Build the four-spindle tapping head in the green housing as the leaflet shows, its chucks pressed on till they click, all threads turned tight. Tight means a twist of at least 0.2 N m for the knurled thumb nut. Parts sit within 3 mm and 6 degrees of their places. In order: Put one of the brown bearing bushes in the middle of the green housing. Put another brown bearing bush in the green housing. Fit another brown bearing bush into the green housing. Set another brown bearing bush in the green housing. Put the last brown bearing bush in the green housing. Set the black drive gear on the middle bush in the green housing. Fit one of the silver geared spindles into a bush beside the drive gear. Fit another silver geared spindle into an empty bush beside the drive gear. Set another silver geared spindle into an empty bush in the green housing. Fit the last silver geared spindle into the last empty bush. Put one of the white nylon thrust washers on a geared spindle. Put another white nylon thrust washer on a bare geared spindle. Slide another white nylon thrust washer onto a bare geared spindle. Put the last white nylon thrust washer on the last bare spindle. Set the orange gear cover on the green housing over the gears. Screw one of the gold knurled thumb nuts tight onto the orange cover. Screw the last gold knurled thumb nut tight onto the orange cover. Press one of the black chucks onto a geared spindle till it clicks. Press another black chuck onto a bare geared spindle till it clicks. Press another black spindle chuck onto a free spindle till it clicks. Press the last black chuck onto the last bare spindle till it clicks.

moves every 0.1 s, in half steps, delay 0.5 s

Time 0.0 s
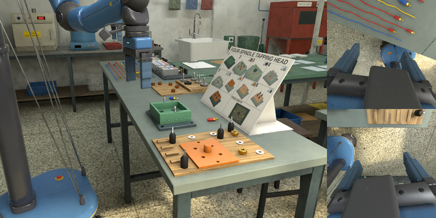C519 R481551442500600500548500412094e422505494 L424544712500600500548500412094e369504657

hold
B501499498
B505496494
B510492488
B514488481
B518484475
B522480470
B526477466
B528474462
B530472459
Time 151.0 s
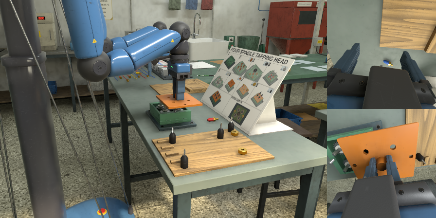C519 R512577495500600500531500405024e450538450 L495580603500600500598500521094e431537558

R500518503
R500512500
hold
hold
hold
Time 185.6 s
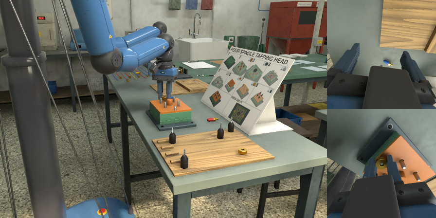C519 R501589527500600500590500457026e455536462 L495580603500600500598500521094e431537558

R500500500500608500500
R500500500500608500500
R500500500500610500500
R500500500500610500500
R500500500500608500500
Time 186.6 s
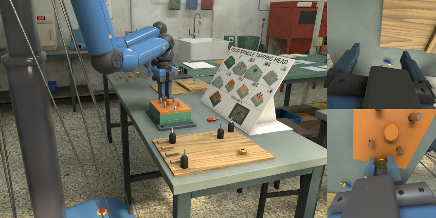C519 R501589527500600500414500449026e455536462 L495580603500600500598500521094e431537558

R500500500500522500500
hold
hold
R500500500500500500510
R500500500500500500509
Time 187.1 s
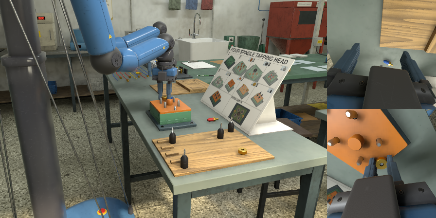C519 R501589527500600500406500534026e455536462 L495580603500600500598500521094e431537558

hold
hold
R500500500500492500500
R500500500500454500500
R500498500500414500500
R500498500500394500500
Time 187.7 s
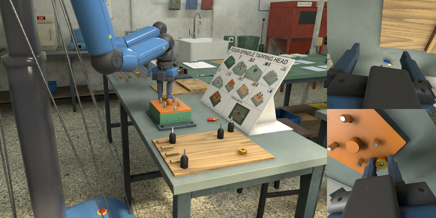C519 R501589527500600500407500536036e455536462 L495580603500600500598500521094e431537558

R500500500500392500500
R500500500500392500500
R500500500500390500500
R500500500500390500500
R499500498500392500500
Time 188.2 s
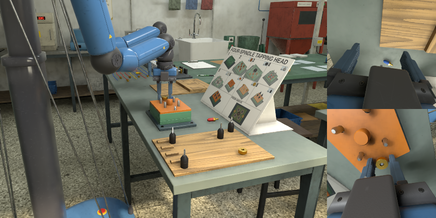C519 R501589527500600500402500483035e455536462 L495580603500600500598500521094e431537558

R499500498500392500500
R500498500500390500500
R500498500500390500500
R500500500500392500500
R500500500500392500500
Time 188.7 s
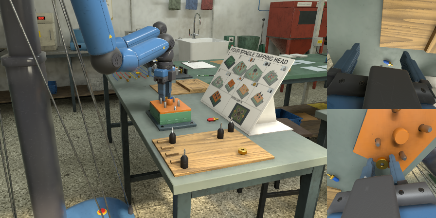C519 R501589527500600500464500407035e455536462 L495580603500600500598500521094e431537558

R500500500500392500500
R500498500500392500500
R500500500500392500500
R500500500500390500500
R500500500500390500500
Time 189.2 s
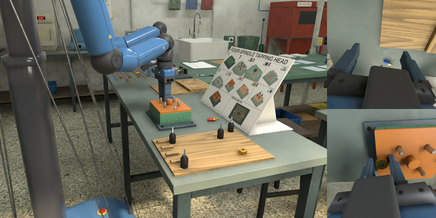C519 R501589527500600500561500421035e455536461 L495580603500600500598500521094e431537558

R498498501499392498500
R497498500499392498500
R499500498500390500500
R502500499500392500500
R500500500500392500500
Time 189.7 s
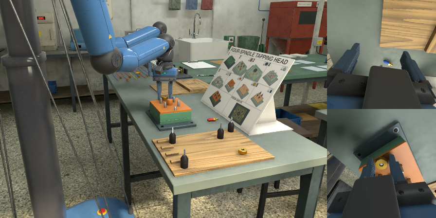C519 R501589527500600500599500512035e455536461 L495580603500600500598500521094e431537558

R500500500500390500500
R500500500500390500500
R500498500500392500500
R500498500500392500500
R500500500500398500500
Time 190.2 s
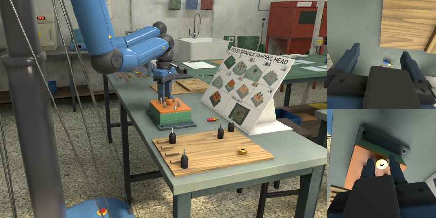C519 R501589527500600500541500591035e455536461 L495580603500600500598500521094e431537558

R500500500500436500500
hold
hold
R500500500500500500466
hold
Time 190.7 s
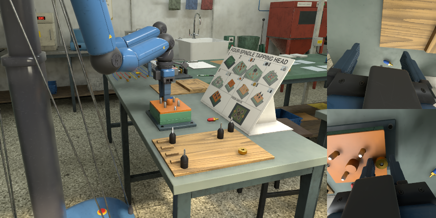C519 R501589527500600500445500583035e455536462 L495580603500600500598500521094e431537558

hold
hold
hold
hold
hold
hold
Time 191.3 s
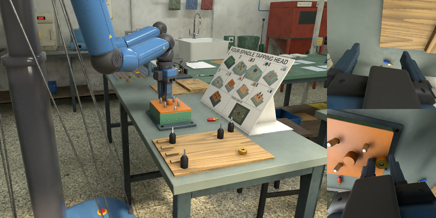C519 R501589527500600500437500577026e455536462 L495580603500600500598500521094e431537558

R499500498500544500500
R499500498500588500500
R499500498500604500500
R499500498500604500500
R498500501500604500500
R498500501500604500500
R498500501500604500500
R498500501500604500500
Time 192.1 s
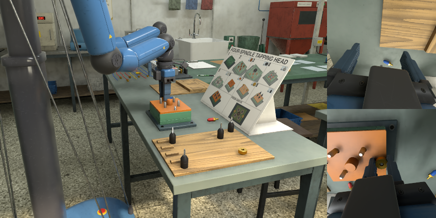C519 R501589527500600500474500597026e455536462 L495580603500600500598500521094e431537558

R498500501500604500500
R498500501500604500500
R498500501500604500500
R498500501500604500500
R500500500500604500500
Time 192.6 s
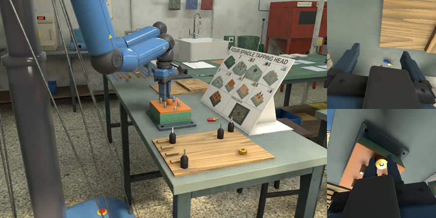C519 R501589527500600500566500575026e455536461 L495580603500600500598500521094e431537558

R501500502500604500500
R501500502500604500500
R501500502500604500500
R501500502500604500500
R501500502500604500500
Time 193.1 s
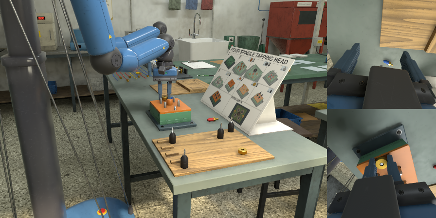C519 R501589527500600500599500487026e455536461 L495580603500600500598500521094e431537558

R501500502500594500500
R501500502500582500500
R500500500500572500500
R500500500500564500500
R500500500500554500500
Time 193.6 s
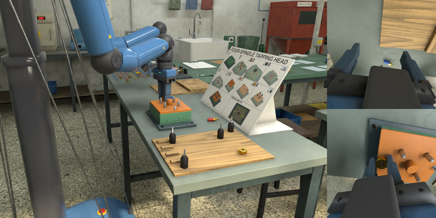C519 R501589527500600500544500410026e455536461 L495580603500600500598500521094e431537558

R500500500500544500500
R500500500500526500500
hold
hold
R500500500500504500511
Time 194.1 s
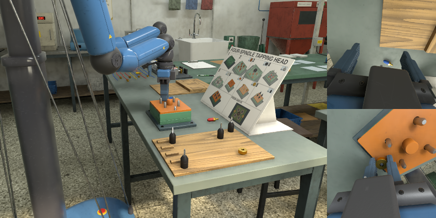C519 R501589527500600500476500403025e455536462 L495580603500600500598500521094e431537558

hold
hold
hold
hold
hold
hold
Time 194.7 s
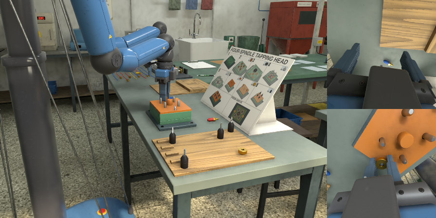C519 R501589527500600500462500408025e455536462 L495580603500600500598500521094e431537558

hold
R500478500
R502458496500498500500
R514450479500492500500
R525452458500486500504
R538468435500478500500
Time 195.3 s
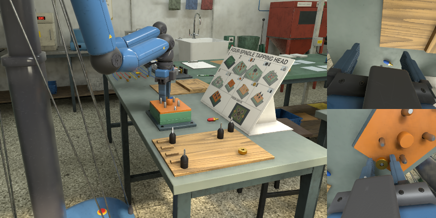C519 R501589527500600500461500408036e455536462 L495580603500600500598500521094e431537558

R551488418500470500500
R556504412500468500500
R555510414499470498500
R555512414499470498500
R554512413499468498500
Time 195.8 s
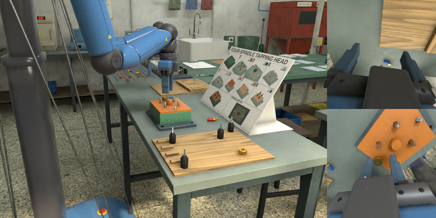C519 R506578518500600500471500404036e456536459 L495580603500600500598500521094e431537558

R556512412499468498500
R557514413497468500500
R557514413497468500500
R557512413500470500500
R557512413500470500500
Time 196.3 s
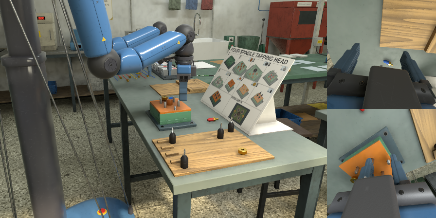C519 R521580494500600501500501400040e455537451 L495580603500600500598500521094e431537558

R557512413499468498500
R557512413499468498500
R554512413499468498500
R554512413499468498500
R555512414499470498500
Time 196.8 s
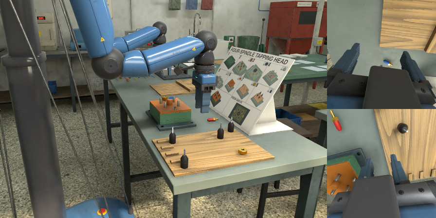C519 R537584470499600501529501404040e461537448 L495580603500600500598500521094e431537558

R555514417499470498500
R548520425499472498500
R534524446499480498500
R520528470497490500500
R509530488497496500500
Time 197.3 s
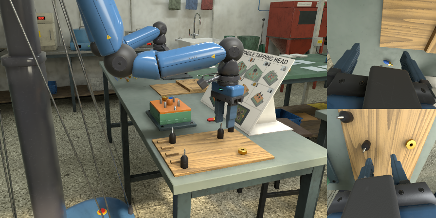C519 R552587447500600501556501417040e472534444 L495580603500600500598500521094e431537558

R503528498
R500516500
hold
hold
hold
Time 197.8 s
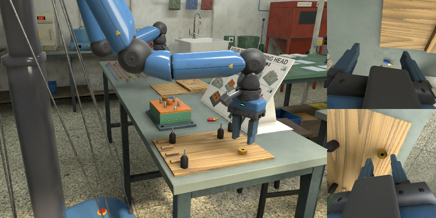C519 R560594434500600500569500427040e480530440 L495580603500600500598500521094e431537558

R501514502
R501528502
R501530502503500500500
R500524500
R500514500500502500500
hold
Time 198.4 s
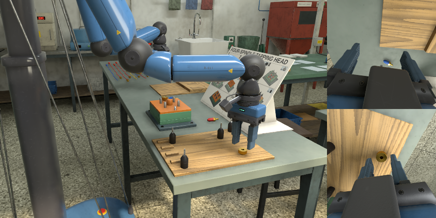C519 R560597434500600500569500427040e480530440 L495580603500600500598500521094e431537558

hold
R498498501500500500460
hold
hold
R499500498
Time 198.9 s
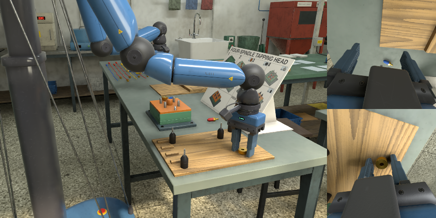C519 R560603434500600501568500427040e482530440 L495580603500600500598500521094e431537558

hold
hold
R500500500
hold
hold
R500488500
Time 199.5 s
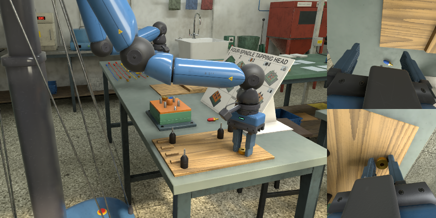C519 R560603434500600501568500427026e482530440 L495580603500600500598500521094e431537558

R495476504500496500500
R477468520500486500500
R457468536500476500500
R445470547500470500500
R441474551500466500500
R439480552500466500500
R440482554501466502500
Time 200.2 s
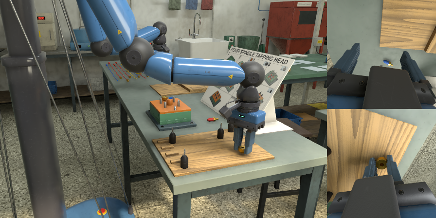C519 R559600435500600501570500428026e479531441 L495580603500600500598500521094e431537558

R443482554501464502500
R444482556500464500500
R447482559500466500500
R449482562501466502500
R452482562503466500500
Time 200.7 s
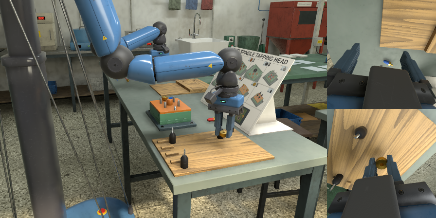C519 R544593448500600500588500452026e462536444 L495580603500600500598500521094e431537558

R453482564502466499500
R457482566500464500500
R460482569501464502500
R461482571501466502500
R462482569501466502500
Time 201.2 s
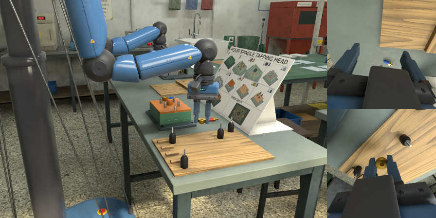C519 R529588464500600500599500484026e451538445 L495580603500600500598500521094e431537558

R464484568500466500500
R466488564500470500500
R474496548501478502500
R485504529503486500500
R493514513
